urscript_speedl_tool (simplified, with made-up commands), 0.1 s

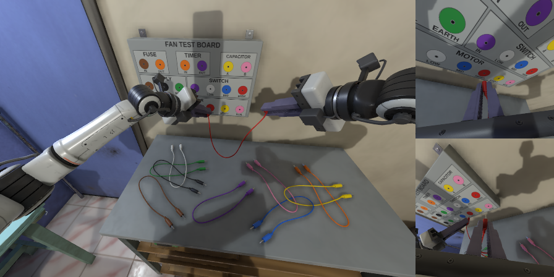R 178 221 397, -42 50 76, 70 71 -8, 10. L -5 298 510, 58 50 64, 70 -71 -8, 11. Base. Head 0 40. Camera 504, 0 64 77, 100 0 0

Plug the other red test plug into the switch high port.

right: speedl(in_tool([0.000, 0.000, 0.000, 0.00, 0.00, 0.00]), a=5)
right: rq_move(255)
left: speedl(in_tool([0.012, 0.006, 0.011, 0.02, 0.03, -0.02]), a=5)
left: rq_move(255)
set_base([0.000, 0.000, 0.00])
set_head([0.00, 0.00])
